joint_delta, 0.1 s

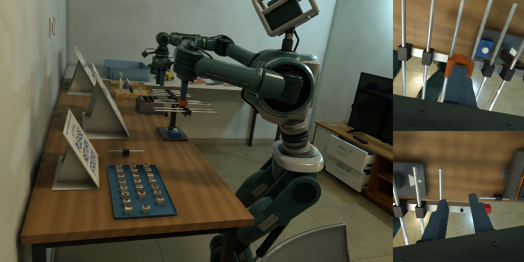R joints 109 49 -108 71 103 -91 -17, 545 -363 209, -1 0 -100, 61 -79 0, 32. L joints 97 4 -85 90 98 -95 108, 394 -71 213, 0 -2 -100, 36 -93 2, 0. Torso joints 352. Base. Camera 249 1318 509, 5 -95 -30, -99 -9 11

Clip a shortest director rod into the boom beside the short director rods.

R477466508421495499360500 L499500499499499502500500 B500500500
